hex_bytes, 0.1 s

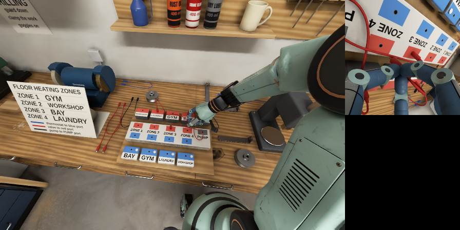R 85 533 330, -58 81 0, -80 -58 14, 2, tips 0 -12 146, 9 -1 143, -6 1 141. Base. Camera 675, 0 82 58, 100 0 0

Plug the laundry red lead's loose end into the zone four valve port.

7FF7E282C800800800FD6800800800800800800800800800800800800
